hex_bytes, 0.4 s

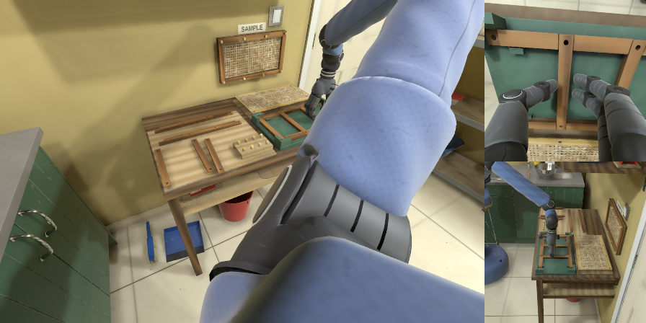R 358 525 921, -1 100 0, -90 -1 -44, 27, tips 0 -25 176, 15 24 177, -15 24 178. Base. Head -63 42. Camera 582, 0 67 74, 100 0 0

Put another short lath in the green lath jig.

81CAF4682800800800D1D8007F4801800800800800800800800800800800800
